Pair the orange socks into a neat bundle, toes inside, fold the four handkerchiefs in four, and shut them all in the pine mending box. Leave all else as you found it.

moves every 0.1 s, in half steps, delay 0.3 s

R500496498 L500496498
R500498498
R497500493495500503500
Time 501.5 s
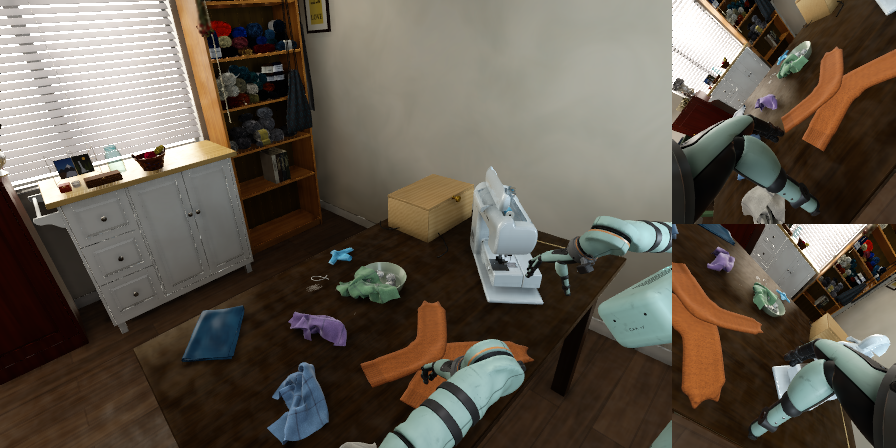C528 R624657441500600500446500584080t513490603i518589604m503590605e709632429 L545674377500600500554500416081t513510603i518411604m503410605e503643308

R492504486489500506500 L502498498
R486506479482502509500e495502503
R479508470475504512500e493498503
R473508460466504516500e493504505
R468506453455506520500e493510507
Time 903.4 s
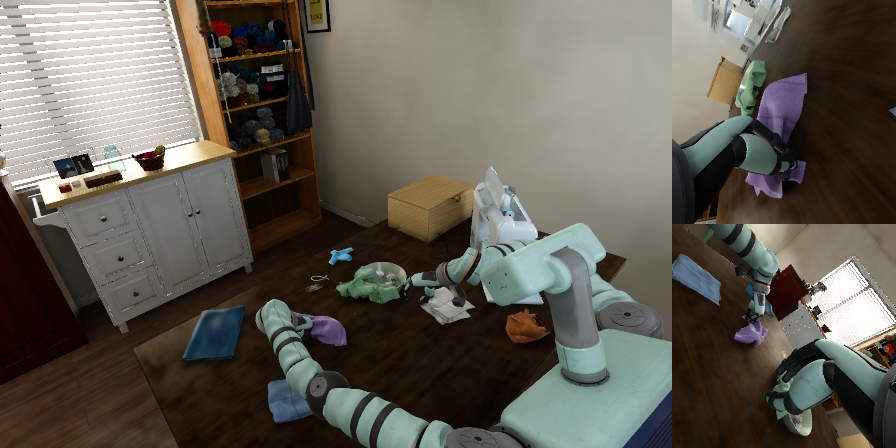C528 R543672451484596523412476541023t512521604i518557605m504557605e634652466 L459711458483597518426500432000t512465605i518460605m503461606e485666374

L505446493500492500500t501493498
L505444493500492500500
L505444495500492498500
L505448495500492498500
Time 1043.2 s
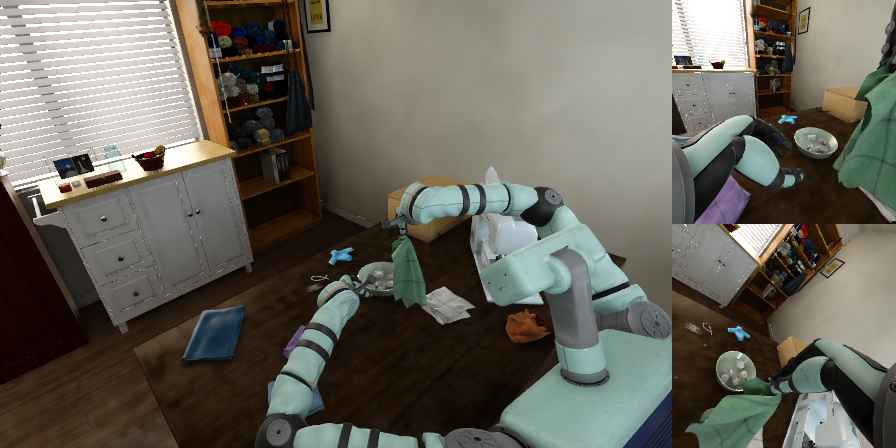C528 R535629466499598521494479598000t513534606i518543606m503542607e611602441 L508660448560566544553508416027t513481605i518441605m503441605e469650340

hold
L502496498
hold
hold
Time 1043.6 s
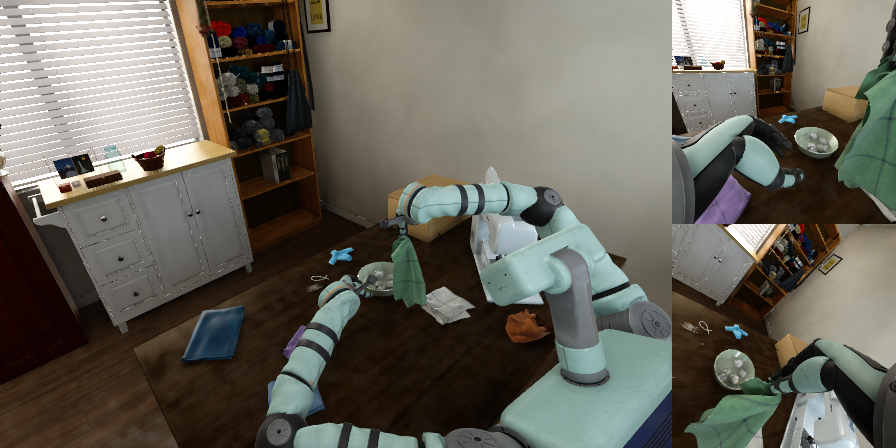C528 R536629466500598521496479598000t513534606i518543606m503542607e611602440 L508660448560566544553508416027t513481605i518441605m503441605e469650341

hold
hold
hold
hold
hold
hold
hold
hold
hold
hold
L504496499
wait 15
L515502505500502498500
L526506511501506494500
L531508516503508493500
L531510516503508493500
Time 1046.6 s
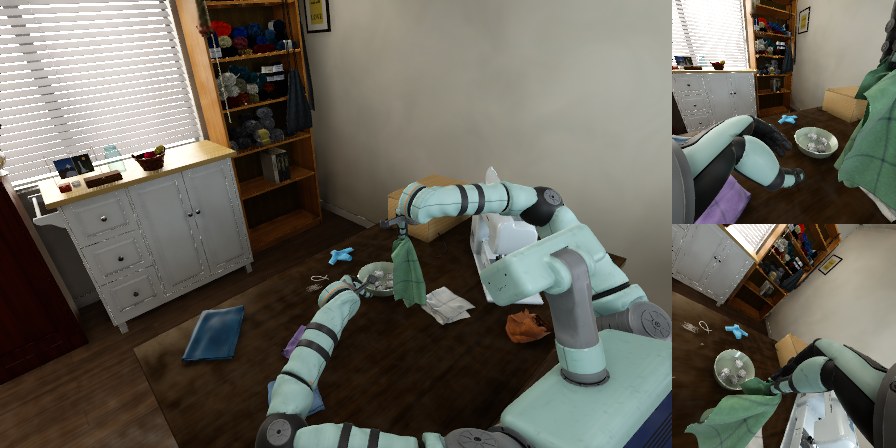C528 R536629466500598521496479598000t513534606i518543606m503542607e611602440 L508660448560566544553508416027t513481605i518441605m503441605e469650340

L535514517502510492500
L537514517502510490500
L537516519504510489500
L537518519504510491500
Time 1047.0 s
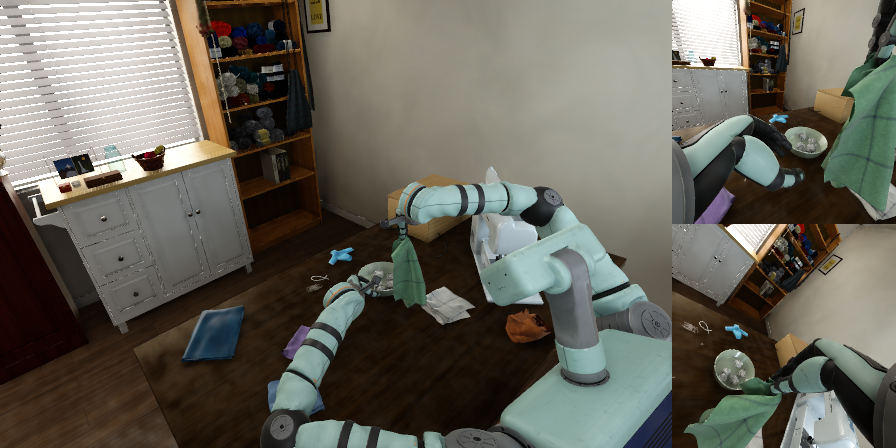C528 R536629466500598521496479598000t513534606i518543606m503542607e611602440 L514662451566563542549507413027t513481605i518441605m503441605e470653345

L537520519501506494500
L537518519
L533518517
L530518514
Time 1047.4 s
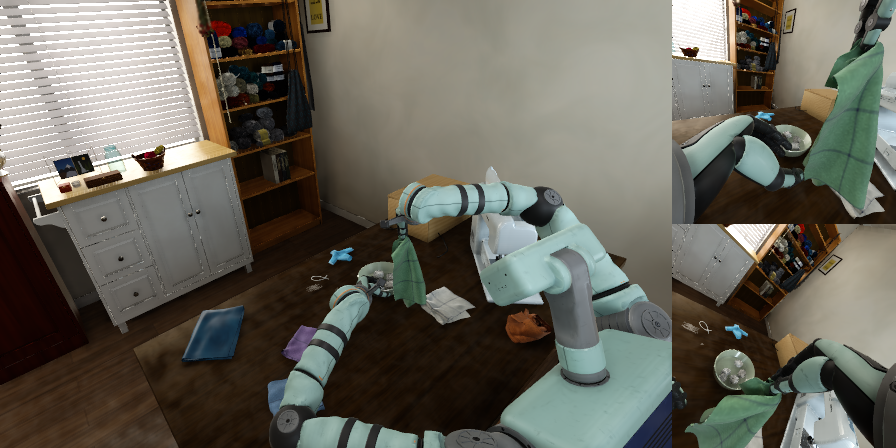C528 R536629466500598521496479598000t513534606i518543606m503542607e611602440 L522666455574557537542505409027t513481605i518441605m503441605e472659351

L526518513
L522516510
L515508505
L506500501
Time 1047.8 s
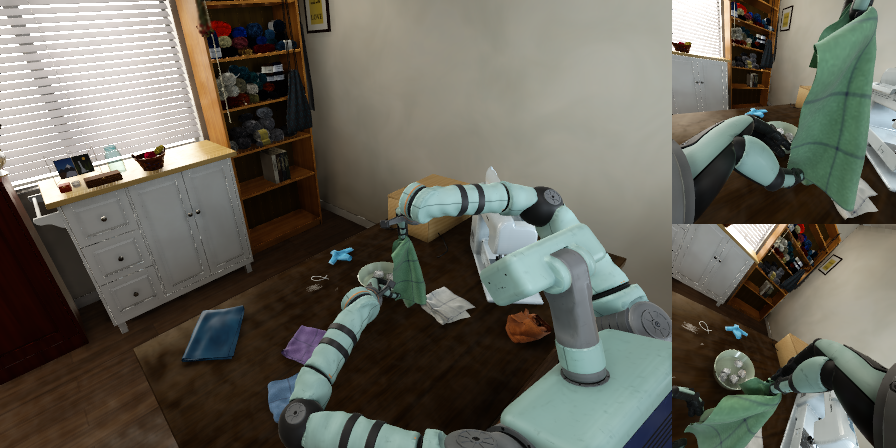C528 R536629466500598521496479598000t513534606i518543606m503542607e611602440 L529671459574556537541504409027t513481605i518441605m503441605e474663356

hold
hold
hold
hold
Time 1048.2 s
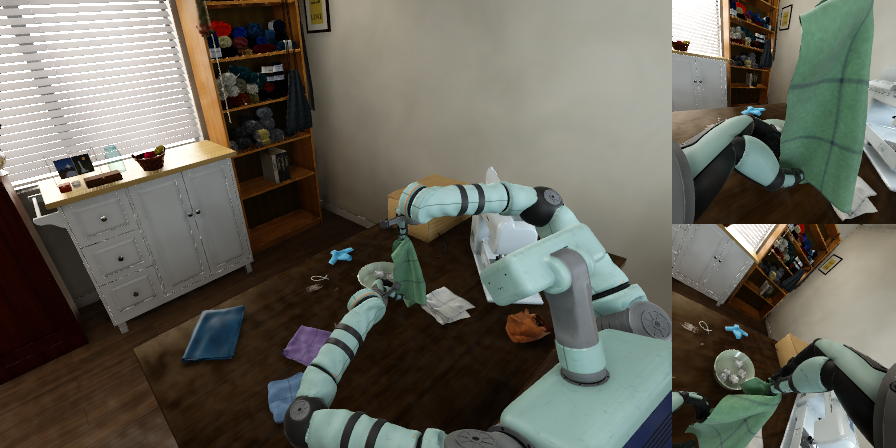C528 R536629466500598521496479598000t513534606i518543606m503542607e611602440 L532674461574556537541505409027t513481605i518441605m503441605e476665359

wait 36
Lt500494500i500504500m500504500
hold
Lt500494500i500504500m500504500
Li500504500m500504500
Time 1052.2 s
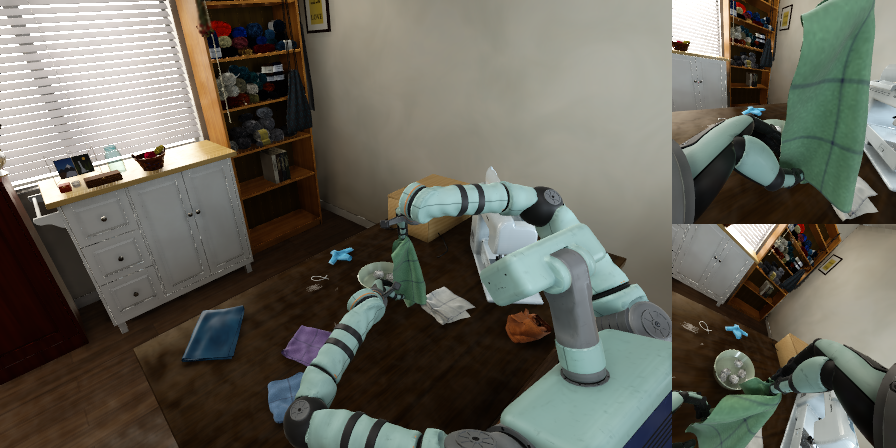C528 R536629466500598521496479598000t513534606i518543606m503542607e611602440 L532674461574556537541505409027t513481605i518441605m503441605e475665359

Lt500497499i500502500m500501500
Lt500499500m500501500
Lt500498500i500501500
Lt500494499i499504499m500502500
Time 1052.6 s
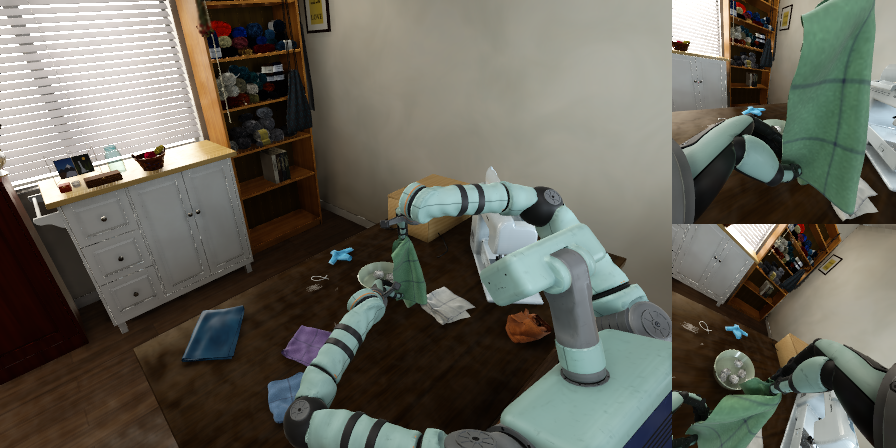C528 R536629466500598521496479598000t513534606i518543606m503542607e611602440 L532674461574556537541505409016t513474605i518446605m503446605e475665359

Lt500499500i500501500m500501500
Lt500502500m500501500
hold
hold
hold
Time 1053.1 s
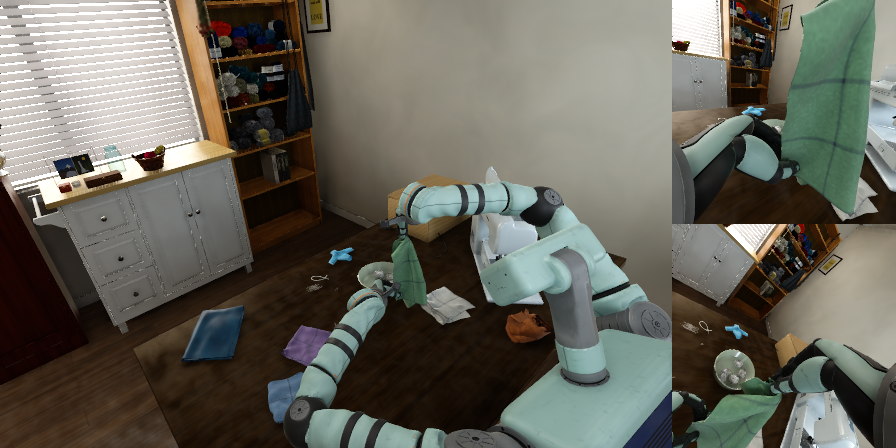C528 R536629466500598521496479598000t513534606i518543606m503542607e611602440 L532674461574556537541505409010t513470604i518449605m504447605e475665359

Lt500497500i500503500m500503500
Lt500496500m500504499
Lt500496500m500504499
Lt500495500i500504499m500504499
Lt500495499i500504499m500504499
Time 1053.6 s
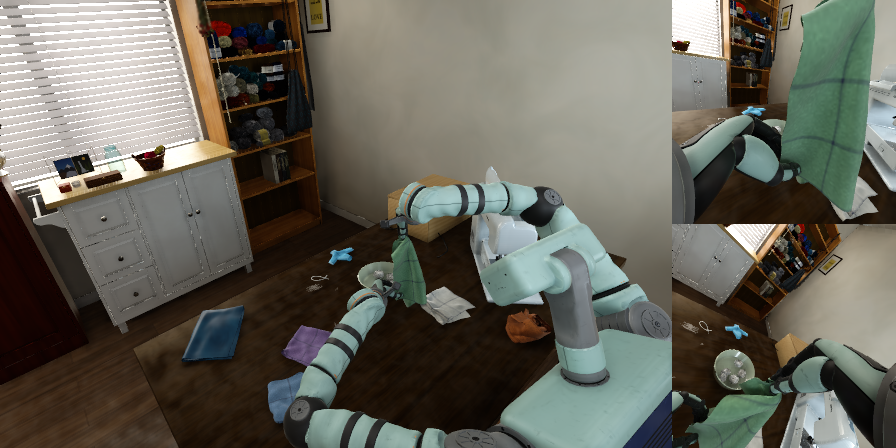C528 R536629466500598521496479598000t513534606i518543606m503542607e611602440 L532674461574556537541505409011t513472604i518449605m504449605e475665359

Lt501495499i500504499m500504499
Li500504499m500504499
Li500504499m500503499
hold
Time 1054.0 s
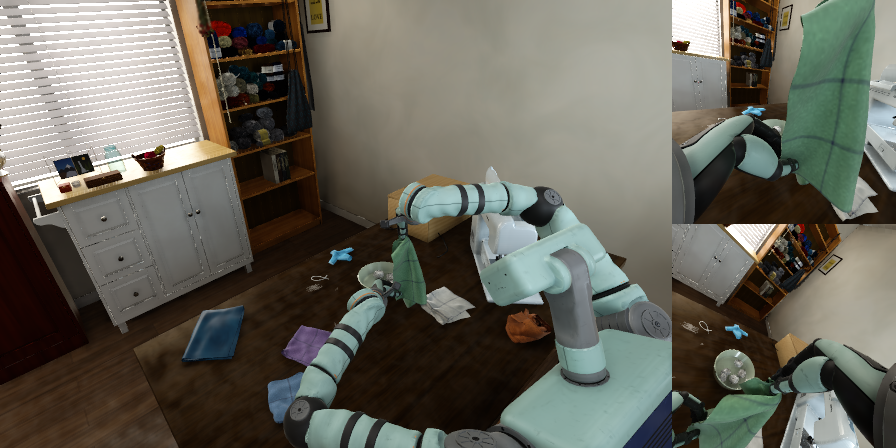C528 R536629466500598521496479598000t513534606i518543606m503542607e611602440 L532674461574556537541505409000t513467604i518453604m504454604e475665359

Li499503499
hold
hold
hold
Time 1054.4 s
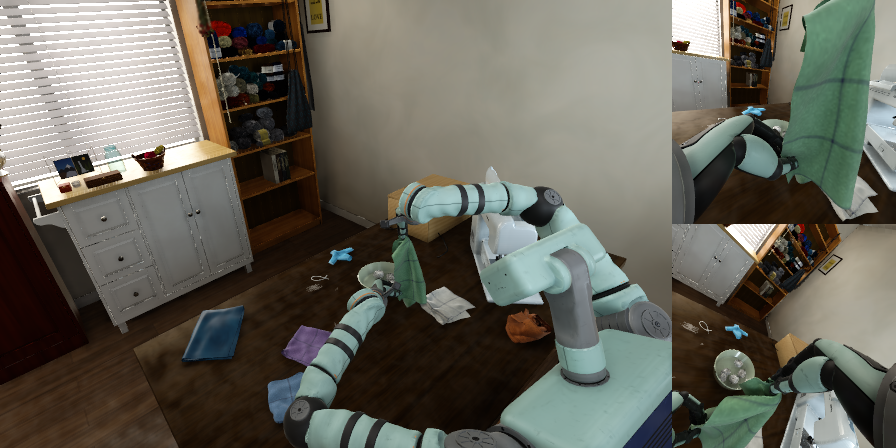C528 R536629466500598521496479598000t513534606i518543606m503542607e611602440 L532674461574556537541505409000t514466604i518456604m504457603e475665359

hold
hold
hold
hold
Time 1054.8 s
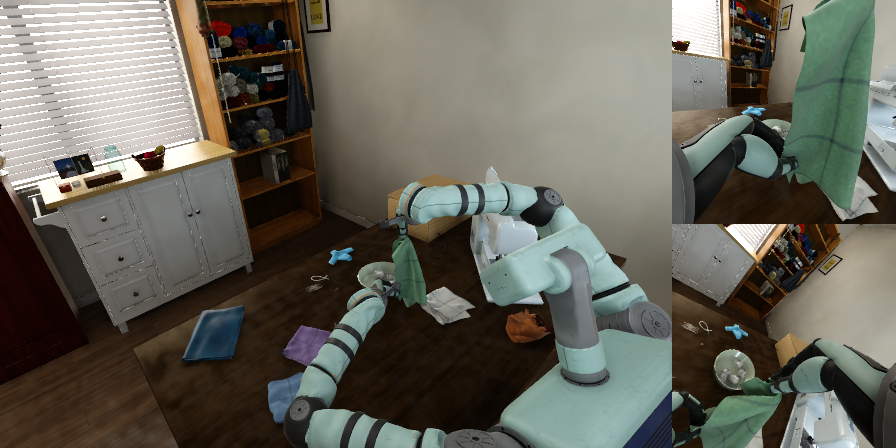C528 R536629466500598521496479598000t513534606i518543606m503542607e611602440 L532674461574556537541505409000t513466604i517456604m503457603e475665359

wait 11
R505498497500496502500 L494494491499500504500
R507498495500492502500 L483490482496498509500
R507498495500492502500 L479486480496498511500
R509500496499492504500 L478484479495498513500
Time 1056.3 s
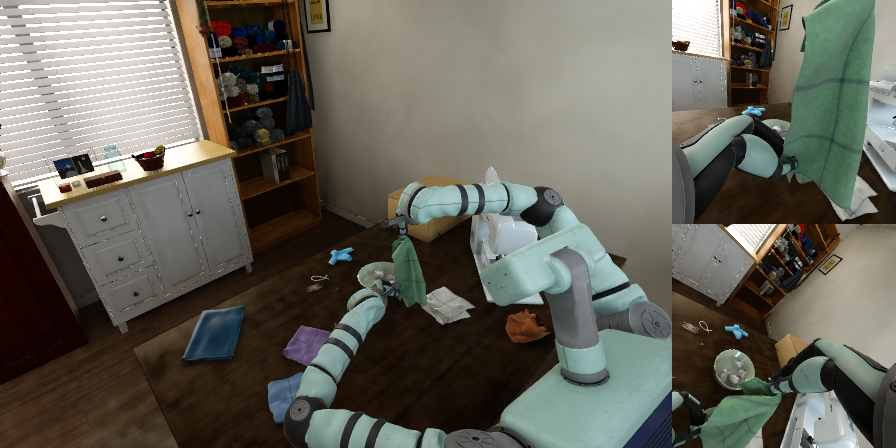C528 R536629466500598521496479598000t513534606i518543606m503542607e611602440 L532674461574556537541505409000t513466604i517456604m503457603e475665359

R509502494499492504500 L478486479495498513500
R509502494500490502500 L478486477493498513500
R509502494500490502500 L478482477493498515500
R511502494499490504500 L478480475493498515500
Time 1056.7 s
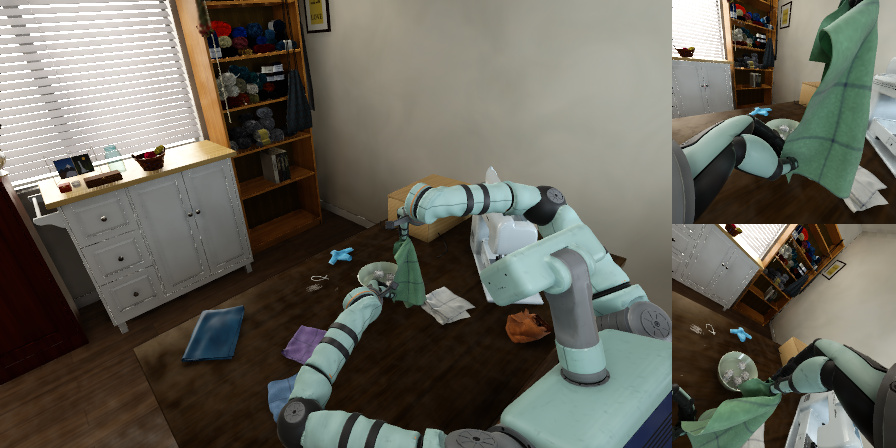C528 R536629465496598521490479597000t513534606i518543606m503542607e614603442 L526672457569563536542505410000t513466604i517456604m503457603e473660355

R509504494499488504500 L478480475493498515500
R511504494500488502500 L478478477493496517500
R511504494498490502500i500493498 L480476476493496517500
R511506494497490504500 L482474476493498517500
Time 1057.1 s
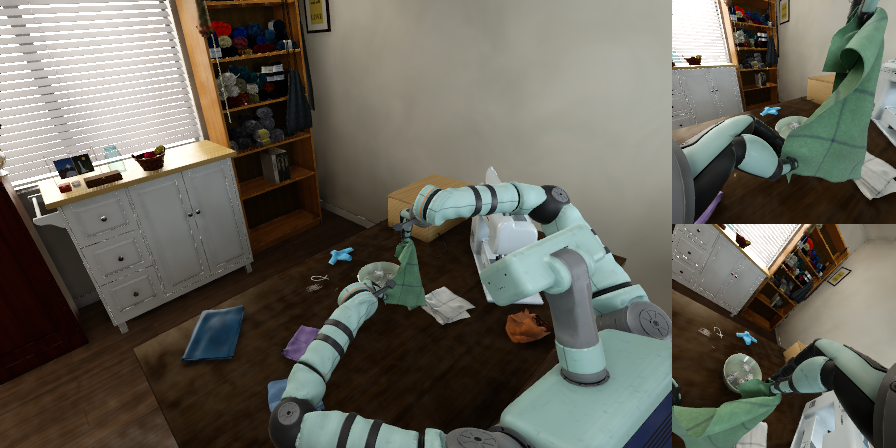C528 R538630464493598520483479596000t513534606i518543606m503542607e619604445 L521669452561571534543506410000t513466604i517456604m503457603e471654351

R512508492495490503500 L480472476492498519500
R512508492495490503500 L483472474492496519500
R511510494498488502500 L485470473492496519500
R514510492498488502500 L487468473492498519500
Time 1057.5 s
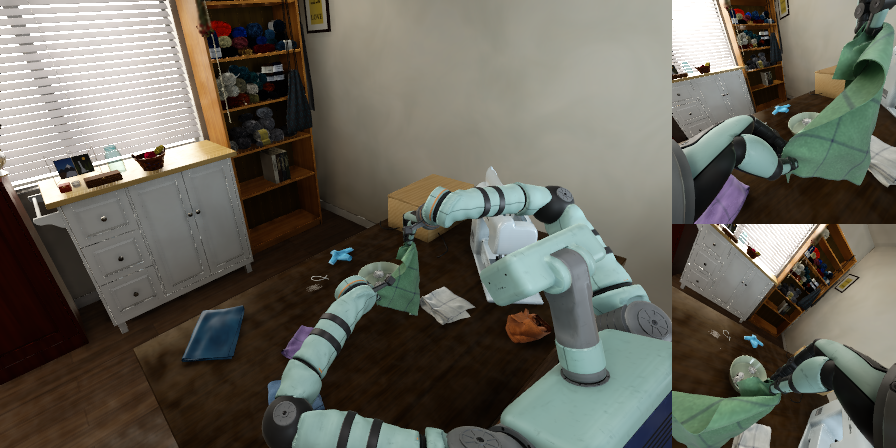C528 R540632462489598519475479595000t513534606i519543606m503542607e623606448 L515665447551580532545507411000t513466604i517456604m503457603e470648347

R514510492497488504500 L488466475493498517500
R514512492497488504500 L488466475493496517500
R512512492495490503500 L492468476492496519500
R512512492496490501500 L494468478490498518500
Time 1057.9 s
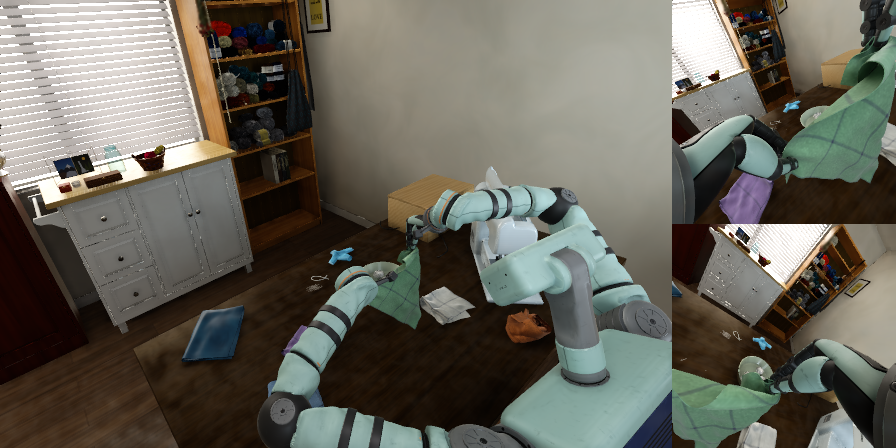C528 R542635461486598515468481593000t513534606i519543606m503542607e627609451 L510659441538588528546509412000t513466604i517456604m503457603e470641344

R512510490498490502500 L496468481491498517500
R512512490496490501500 L498470481493496517500
R512512492496490501500 L499472482493496517500
R512510490498490502500 L501472482493498517500
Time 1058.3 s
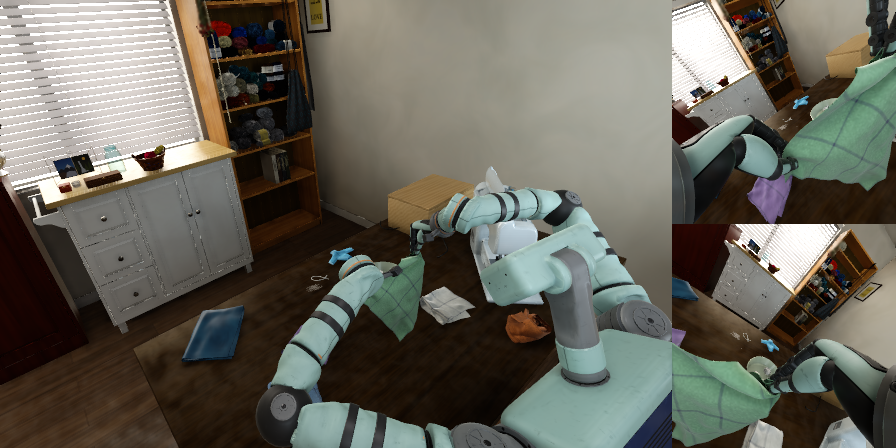C528 R544638459482598512460482590000t513534606i519543606m503542607e632612454 L507653436525594524547510412000t513466604i517456604m503457603e471634343

R512510490498490502500 L501472484493498517500
R510510490496490501500 L501474484493496517500
R510512490496490501500 L503476484493496515500
R510510492498492502500 L505476485493498513500
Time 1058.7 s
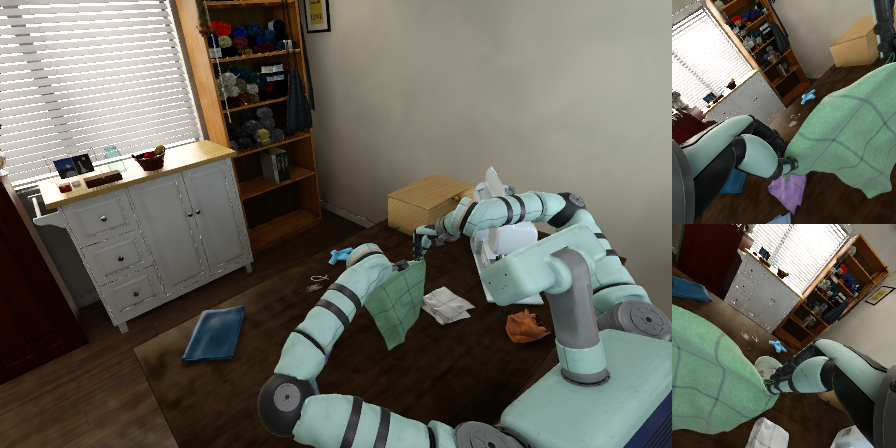C528 R546642457481598508454484587000t513534606i519543606m503542607e636615456 L506647432512597519548511413000t513466604i517456604m504457603e473629343

R510510492498492502500m501495498 L505478487493498513500
R510510492498492500500t500513496i498492497 L504478489495498513500
R510510492498492500500t500514496m501495497 L504478489496498511500
R508508491498494502500t500515496i498491497 L504482489496498509500
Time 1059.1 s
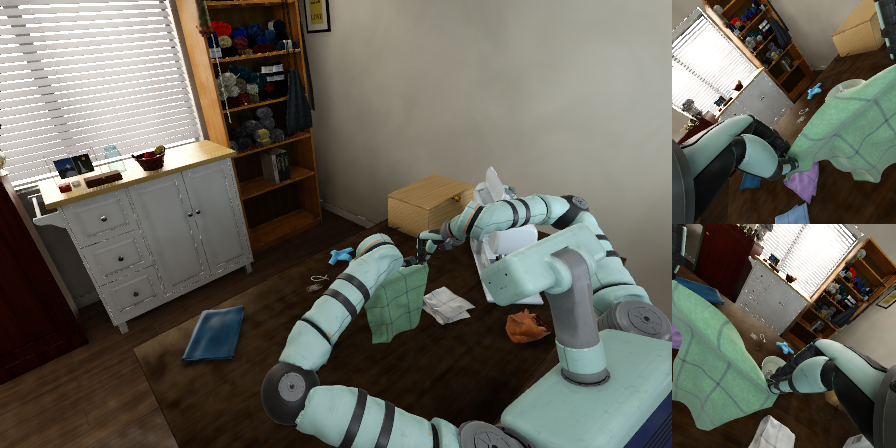C528 R548645455479598504448485584000t513534606i519543606m503542607e639618458 L506643429500599514548512413000t514466604i517456604m504457603e475624344

R505502495t500516495i498490496m501494497 L503488493497498506500
R504498499500498500500t501517495i498489496
Rt501518494i498489496m501493497
hold
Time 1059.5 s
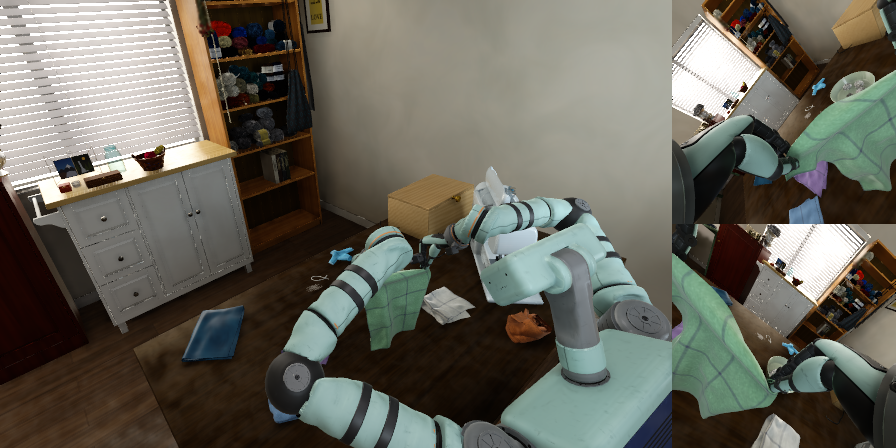C528 R549647454478598501443486581000t513535606i519543606m503542607e642620459 L507639427491599511549514414000t515467604i517455604m504457602e477620345

hold
hold
hold
hold
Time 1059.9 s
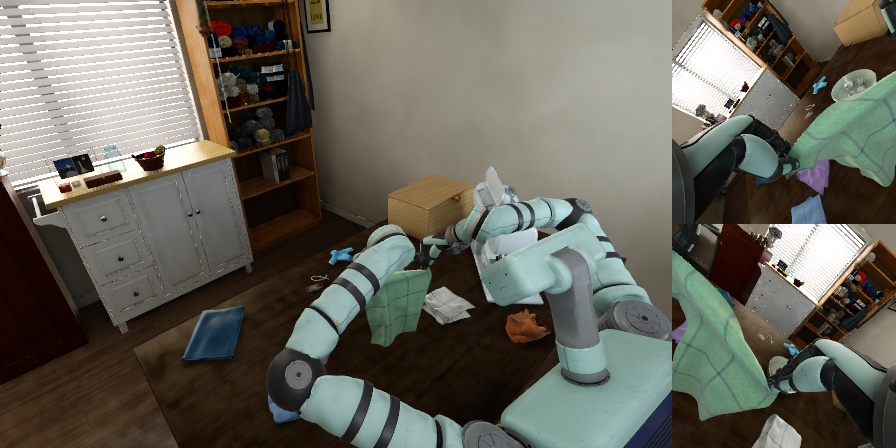C528 R549647453478598501442486581000t513534606i519543606m503541607e642620459 L507638427490599510549513414000t515467604i517455604m504457602e478619345

hold
hold
hold
hold
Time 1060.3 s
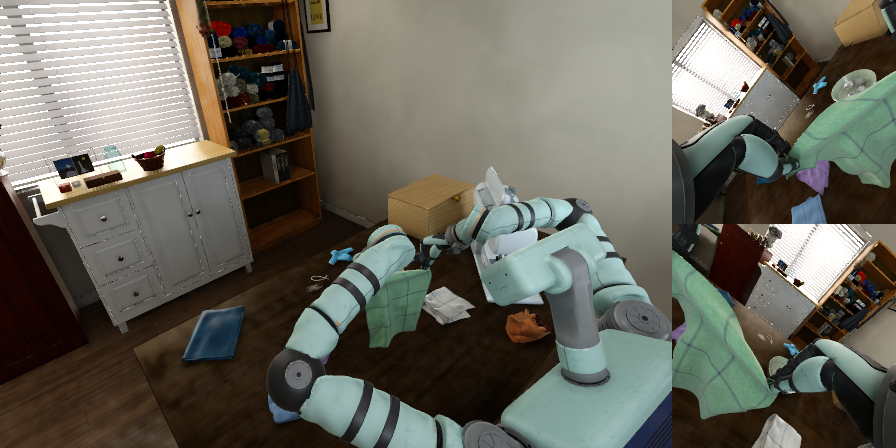C528 R549647453478598501442486581000t513534606i518543606m503542607e642620459 L507638426490599510549513414000t515467604i517455604m504457602e478619345

hold
hold
hold
hold
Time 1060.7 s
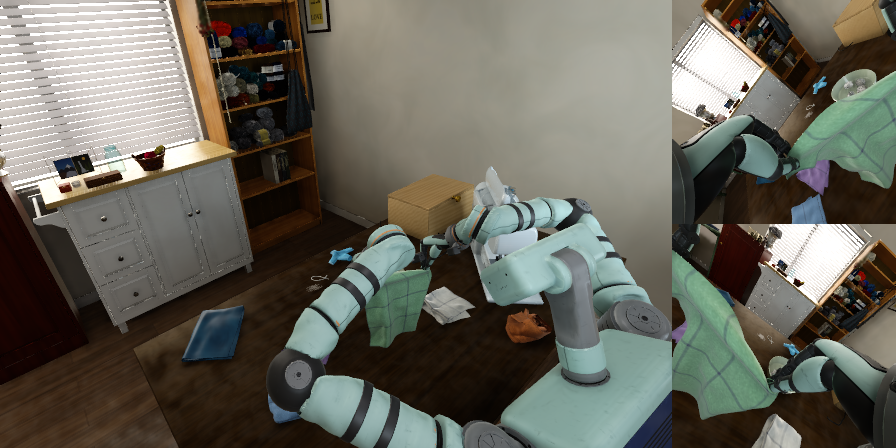C528 R549647453478598501442486581000t513534606i518543606m503542607e642620459 L507638426490599510549513414000t515467604i517455604m504457602e478619345

hold
hold
hold
hold
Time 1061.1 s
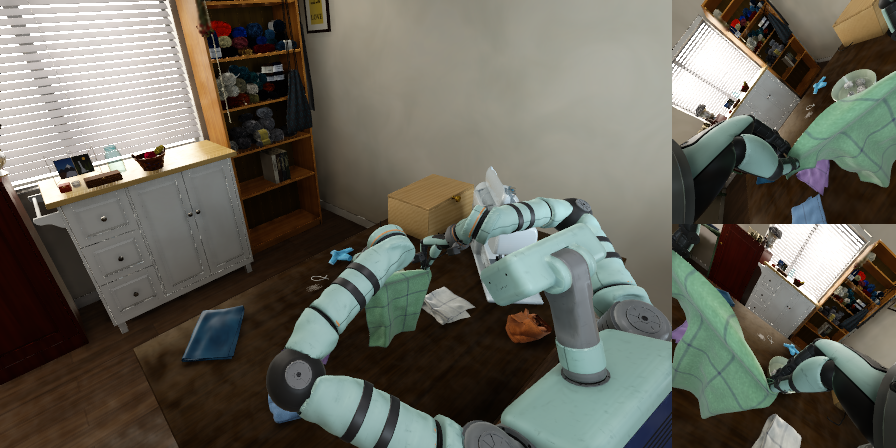C528 R549647453478598501442486581000t513534606i518543606m503542607e642620459 L507638426490599510549513414000t515467604i517455604m504457602e478619345

hold
hold
hold
hold
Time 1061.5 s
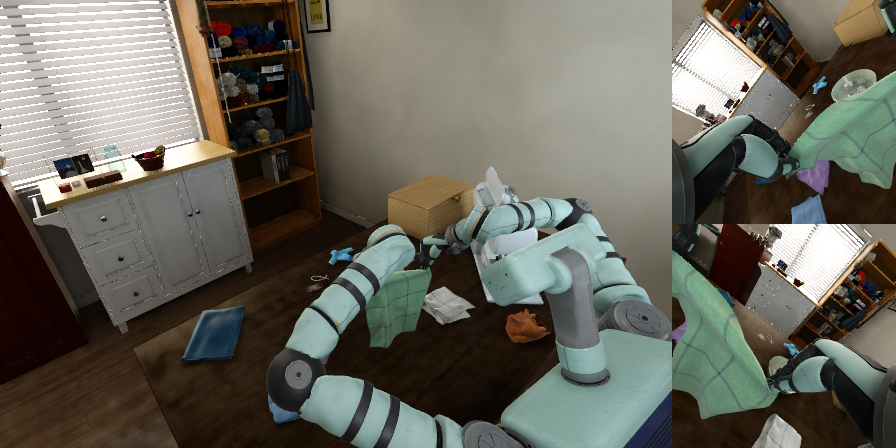C528 R549647453478598501442486581000t513534606i518543606m503542607e642620459 L507638426490599510549513414000t515467604i517455604m504457602e478619345

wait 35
R497498514502504498500 L497498514
R494500529504508499500 L493500527502500502500
R491504537504508499500 L489504535504500503500
R491504537506508499500 L489504537506500501500
R491504537506508499500 L487504536506500501500
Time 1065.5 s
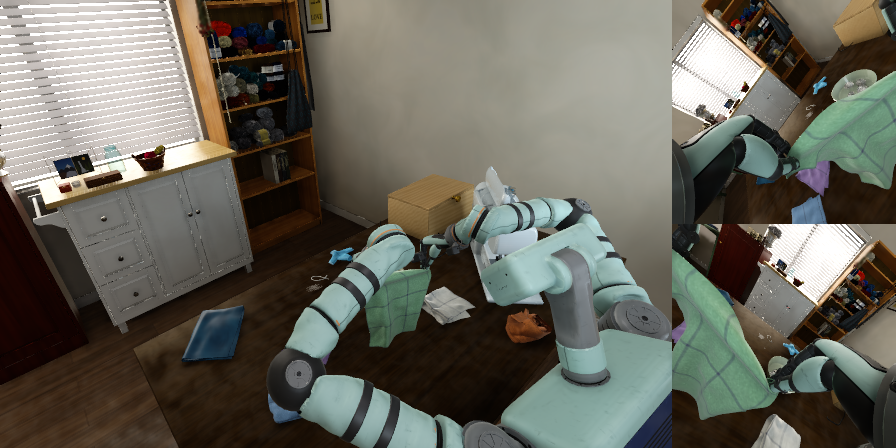C528 R549647455478598502443486581000t513534606i518543606m503541607e642620459 L506638428490599510549513414000t515467604i517455604m504457602e478619346

R488504539506510499500 L487506536504500503500
R486506540509510498500 L485508538504500503500
R484508540509510498500 L482508539506500503500
R480510541506510499500 L480510541506500501500
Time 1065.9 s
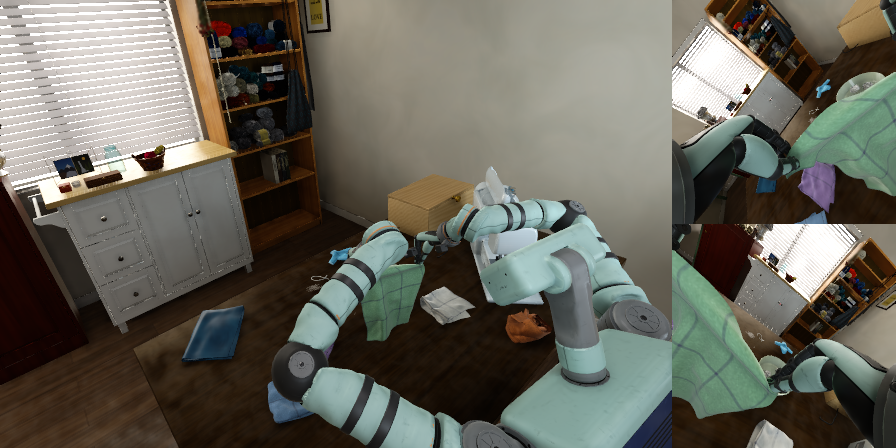C528 R546649463479598506448484584000t514534606i518543606m503541607e640622460 L504640436489599513549516414000t515467604i517455604m504457602e478622352

R477510542506510499500 L477512542506502501500
R474512548507510497500 L473514546506502501500
R470516551507512497500 L468516549506500501500
R470520549506512499500 L468520549506500499500
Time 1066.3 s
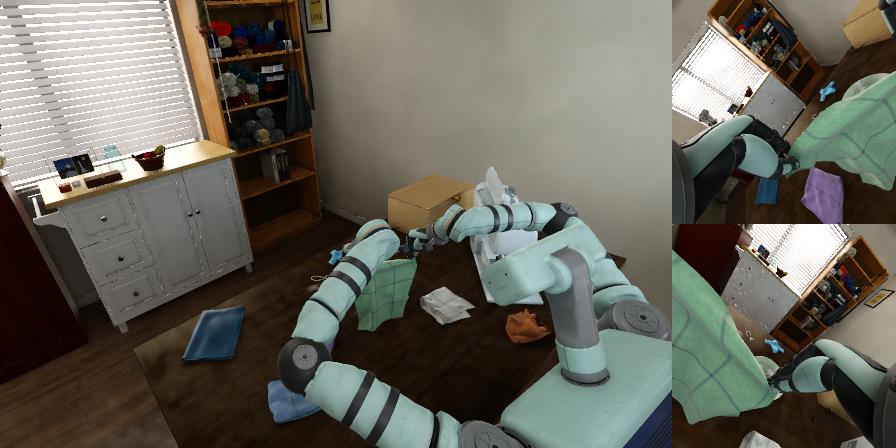C528 R542651472482598512454481587000t514534606i518542606m503541607e635624460 L500642445488598515549519415000t515467604i517455604m504457602e479625357

R476522542506512499500 L474522542
R484524528503512496500 L485524526502500498500
R496526511499512494500 L494526509500500498500
R505528497495512493500 L504530491495500495500
